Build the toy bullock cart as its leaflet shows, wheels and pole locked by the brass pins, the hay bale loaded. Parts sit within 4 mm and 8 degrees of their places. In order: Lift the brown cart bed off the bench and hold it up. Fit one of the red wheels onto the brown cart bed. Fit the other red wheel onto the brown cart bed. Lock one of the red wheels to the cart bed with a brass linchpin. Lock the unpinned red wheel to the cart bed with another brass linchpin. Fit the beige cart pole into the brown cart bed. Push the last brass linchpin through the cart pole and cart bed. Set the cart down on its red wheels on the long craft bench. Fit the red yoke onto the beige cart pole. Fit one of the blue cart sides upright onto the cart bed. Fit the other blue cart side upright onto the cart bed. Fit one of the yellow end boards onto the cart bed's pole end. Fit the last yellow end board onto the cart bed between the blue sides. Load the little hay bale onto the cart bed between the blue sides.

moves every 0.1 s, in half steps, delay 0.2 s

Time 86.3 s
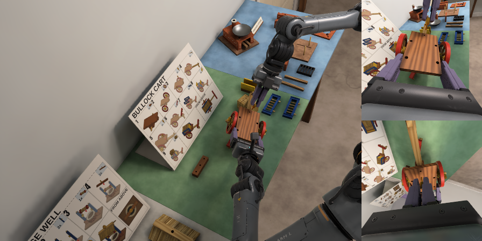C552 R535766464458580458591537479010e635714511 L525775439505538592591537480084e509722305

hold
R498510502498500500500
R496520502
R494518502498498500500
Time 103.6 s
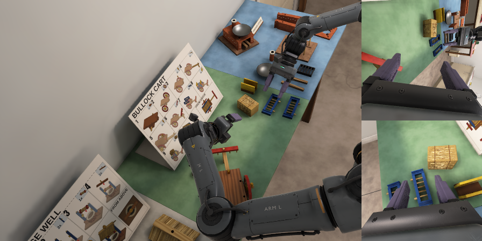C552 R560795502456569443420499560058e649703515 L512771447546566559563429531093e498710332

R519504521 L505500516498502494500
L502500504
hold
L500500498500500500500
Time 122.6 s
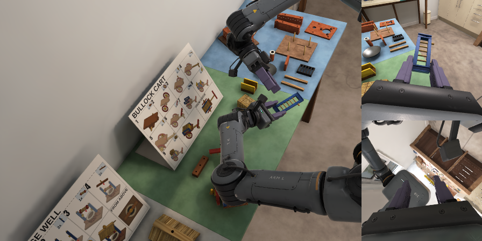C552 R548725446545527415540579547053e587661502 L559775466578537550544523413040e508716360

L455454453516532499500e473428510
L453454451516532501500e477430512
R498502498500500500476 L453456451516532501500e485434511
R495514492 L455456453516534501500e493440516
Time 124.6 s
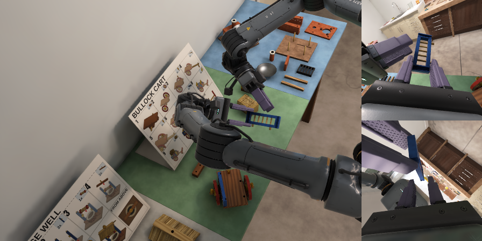C552 R543738435545527415540579547029e581674499 L528744434595529492476558422040e499680366

R509506481
R507506484
R505504490
R502500496
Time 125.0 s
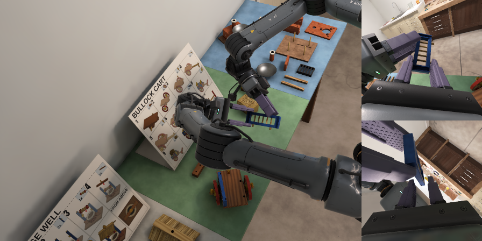C552 R546740431545527415541579546029e584680501 L528744434595529492476558422040e499680366

hold
R500500500500500500470
hold
hold
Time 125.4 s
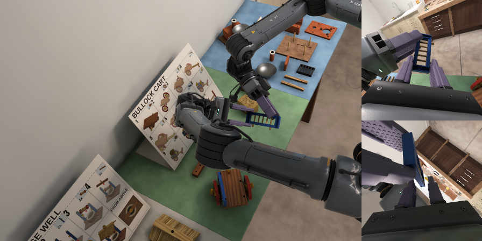C552 R546740430545527415541579546029e585681502 L529744434595529492476558422040e499680366

hold
hold
hold
L500500500500500500514
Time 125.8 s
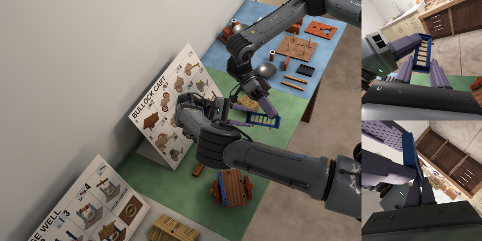C552 R546740430545527415541579546009e585681502 L529744434595529492476558422040e499680366

hold
hold
hold
hold
hold
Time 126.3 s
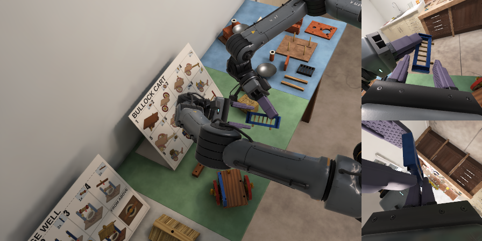C552 R546740430545527415541579546009e585681502 L529744434595529492476558422054e499680366

L484494503
L466490504
R496504496502504498500 L458490501498496502500e498514496
R493508489504506494500 L460492497494490504500e493510485
R488516475511512491500 L463498487490482505500
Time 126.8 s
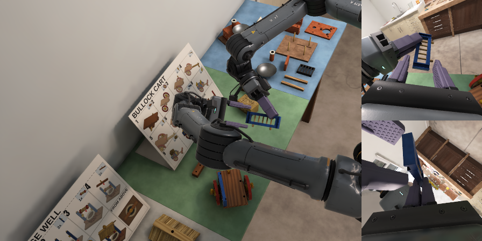C552 R546740430545527415541579546009e585681502 L525743434595529492476558422054e499681366

R479524462517518485500 L463504479487474507500
R471528454519522483500 L466510470485472509500
R468528446519524481500 L471514462483472509500
R468530446519526481500 L473516456483470509500
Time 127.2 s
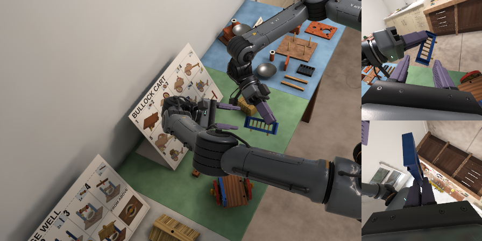C552 R543744425539531413550572548009e586688502 L516743432595532502484552416054e497680360

R466532446521526481500 L473520450483470509500
R466532444521524481500 L476524446483472511500
R466530442519524481500 L478526442485472511500
R468532446521526481500 L478528438485472509500
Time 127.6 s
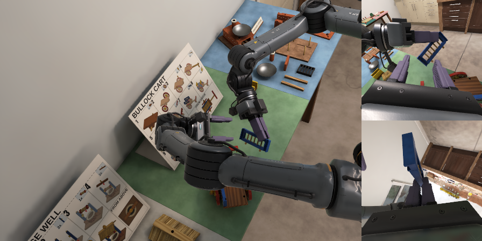C552 R536750413528539412569556547009e586698499 L510747423590540518501540408054e493671347

R468534446521524481500 L480530435483472509500
R470534448521524481500 L481532433483472509500
R469536452521524479500 L481532431483472509500
R473538456521524479500 L483532433483472509500
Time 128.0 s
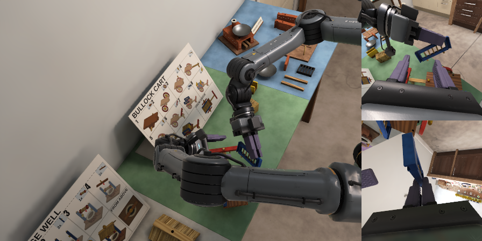C552 R529758400519549415584537540009e582705493 L506753409581549532519530406054e492664333

R475538460521524481500 L482530435483472511500
R478540464521526481500 L480530435483472511500
R482544471519524481500 L480530437485472509500
R485542479519522483500 L482526443485474509500
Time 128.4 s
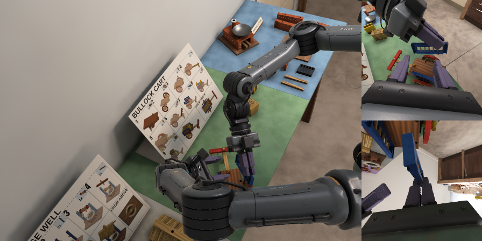C552 R522766390512560421594518528009e576709484 L501760394569559542538520409054e493662316

R489538485517518487500 L483522451485476507500
R494538494511512491500 L484516465490480505500
R498536498 L490512475492486505500e512512465
R500520500 L495506488e505506480
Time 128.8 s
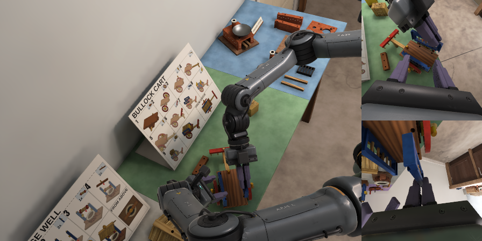C552 R519775385508570429599502514009e573711477 L497766381555568547554513417054e497663301

Le500500494
R498500502 L498500502500500500500
hold
hold
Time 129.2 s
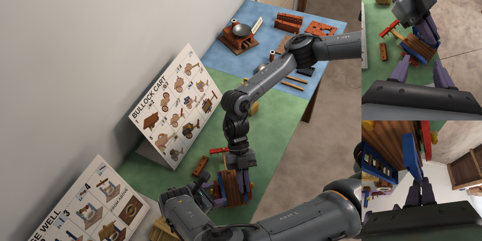C552 R519779385508571430599500511009e573713475 L496767378551572548559512420054e498664296

R500504500
R500510500
R502512500
R502512500
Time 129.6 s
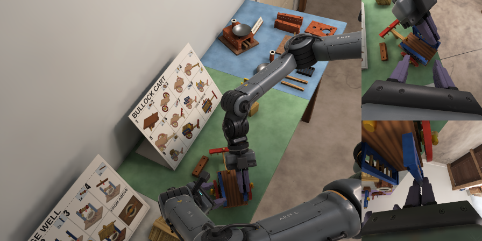C552 R519780385508571430599500512009e573713475 L496767378551571548559512420054e498665297

R500514500
R500514500
R500508500
hold
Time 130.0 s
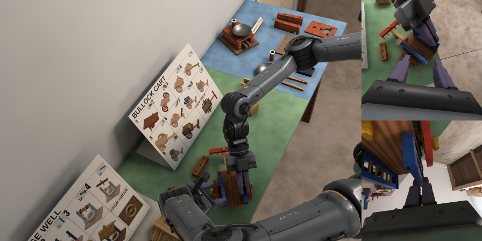C552 R519783385508571430599500512009e573714474 L496767378551571548559512420054e498665297

hold
R500502500500500500510
R500502500500500500509
hold
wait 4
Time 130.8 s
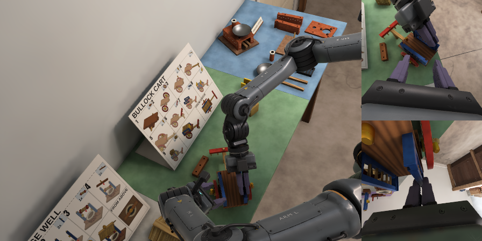C552 R519784385508571430599500511009e573714474 L496767378551571548559512420054e498665297

hold
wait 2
R499480508
R499462516500500502503
R498462526508498505500
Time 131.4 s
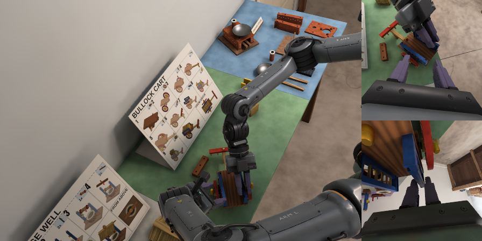C552 R519784385508571430599500511018e573715474 L496767378551571548559512420054e498665297

R502472532513494509500 L500500500
R501482544521488513500
R506490557527486516500
R508494565529486518500
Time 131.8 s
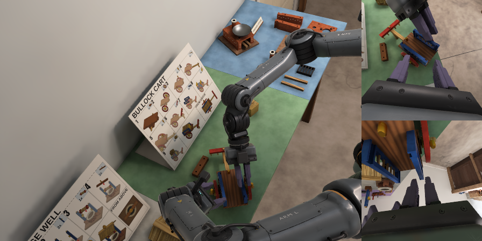C552 R519777390506574433599504514018e573710479 L496767378551571548559512420054e498665297

R511500571529486518500e506456534
R511502577529486518500
R510504583529486518500
R512508589529486518500
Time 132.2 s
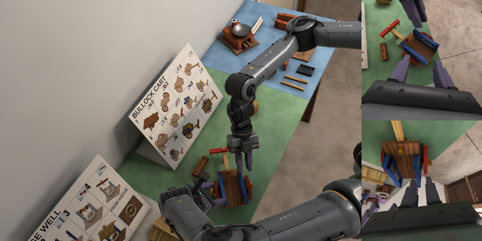C552 R521775404502587451596512526021e574701485 L496767378551571548559512420054e498665296

R514510593529486518500
R515510597529486520500
R515512601529486520500
R515514603531486518500
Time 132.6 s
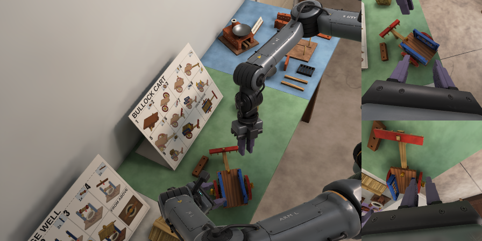C552 R523777423493595471590519539021e579694494 L496767378551571548559512420054e498665296

R517516605531486518500
R517516607529486518500e549482539
R517516607529488518500e555482542
R517516609529488518500
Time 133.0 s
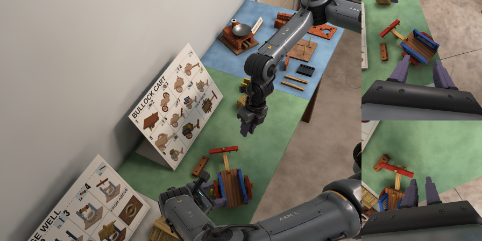C552 R527780446480598492582521553021e588690503 L496767378551571548559512420054e498665296

R517516607529486518500
R517516607529486520500
R517514607529486520500
R517514605529486518500e578496527
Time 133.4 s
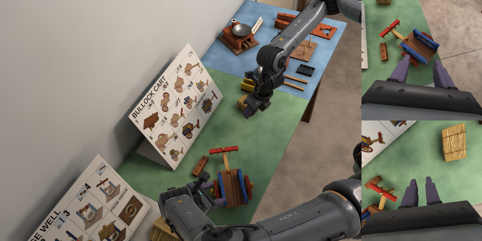C552 R530783470467594510573519566021e602688511 L496767378551571548559512420054e498665296

R515514603529486518500e577494523
R513512601529486520500e579498519
R515510597529486520500
R514508587527486518500e568512507
